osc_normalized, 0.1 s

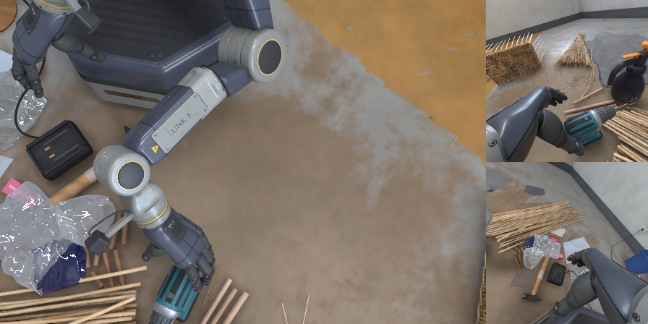R 351 -3 407, 4 11 -99, 63 -77 -6, 96, tips 15 -12 123, 21 106 124, 4 106 125, -13 107 122, -28 104 102. L 633 220 258, 41 -13 -90, -28 -96 1, 95, tips 15 8 124, 21 -102 125, 4 -102 126, -13 -103 122, -28 -102 103. Camera 624 348 1038, -27 -5 -96, -19 98 0

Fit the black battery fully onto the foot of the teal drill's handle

[0.000, 0.000, 0.000, 0.000, 0.000, 0.000, -1.00, 0.000, 0.000, 0.000, 0.000, 0.000, 0.000, 0.000, 0.000, 0.000, 0.000, 0.000, 0.000, 0.000, 0.000, 0.000, -0.057, -0.001, 0.050, 0.000, 0.000, 0.000, -1.00, 0.000, 0.009, -0.001, 0.000, 0.000, 0.000, 0.003, -0.011, 0.000, 0.000, -0.012, 0.000, 0.000, -0.011, -0.004]
